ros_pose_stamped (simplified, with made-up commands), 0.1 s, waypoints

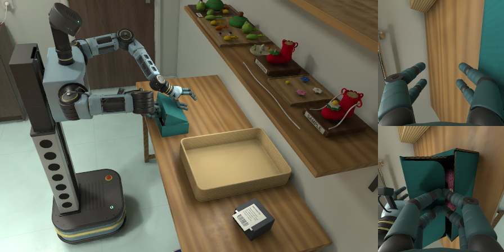R 461 -25 104, 82 0 -57, -57 1 -82, 0, tips 19 -4 131, 19 7 131, -19 6 131, -19 -5 129. L 648 20 119, 81 -15 -56, -57 3 -82, 61, tips 19 41 132, 19 -37 132, -19 -37 132, -19 39 132. Base. Camera 211 -1249 1070, 25 72 -64, 96 -28 7
right_pose: {position: {x: 0.4605, y: -0.0253, z: 0.1042}, orientation: {x: -0.624, y: 0.629, z: -0.328, w: 0.328}}
right_gripper: {position: 0.0000}
right_thumb: {thumb_x: 0.0186, thumb_y: -0.0043, thumb_z: 0.1306}
right_index: {index_x: 0.0186, index_y: 0.0067, index_z: 0.1308}
right_middle: {middle_x: -0.0186, middle_y: 0.0060, middle_z: 0.1308}
right_ring: {ring_x: -0.0186, ring_y: -0.0049, ring_z: 0.1292}
left_pose: {position: {x: 0.6483, y: 0.0204, z: 0.1193}, orientation: {x: -0.590, y: 0.658, z: -0.370, w: 0.285}}
left_gripper: {position: 0.0611}
left_thumb: {thumb_x: 0.0186, thumb_y: 0.0405, thumb_z: 0.1320}
left_index: {index_x: 0.0186, index_y: -0.0368, index_z: 0.1321}
left_middle: {middle_x: -0.0186, middle_y: -0.0369, middle_z: 0.1318}
left_ring: {ring_x: -0.0186, ring_y: 0.0392, ring_z: 0.1319}
base: {forward: 0.0000, left: 0.0000, turn_left: 0.000}

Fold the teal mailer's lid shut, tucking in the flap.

right_pose: {position: {x: 0.4572, y: -0.0256, z: 0.0953}, orientation: {x: -0.630, y: 0.632, z: -0.320, w: 0.318}}
right_gripper: {position: 0.0009}
right_thumb: {thumb_x: 0.0186, thumb_y: 0.0067, thumb_z: 0.1256}
right_index: {index_x: 0.0186, index_y: -0.0113, index_z: 0.1218}
right_middle: {middle_x: -0.0186, middle_y: -0.0110, middle_z: 0.1218}
right_ring: {ring_x: -0.0186, ring_y: 0.0081, ring_z: 0.1232}
left_pose: {position: {x: 0.6412, y: 0.0214, z: 0.1201}, orientation: {x: -0.573, y: 0.612, z: -0.407, w: 0.363}}
left_gripper: {position: 0.0873}
left_thumb: {thumb_x: 0.0186, thumb_y: 0.0535, thumb_z: 0.1300}
left_index: {index_x: 0.0186, index_y: -0.0505, index_z: 0.1311}
left_middle: {middle_x: -0.0186, middle_y: -0.0507, middle_z: 0.1308}
left_ring: {ring_x: -0.0186, ring_y: 0.0508, ring_z: 0.1306}
base: {forward: 0.0002, left: -0.0001, turn_left: 0.000}
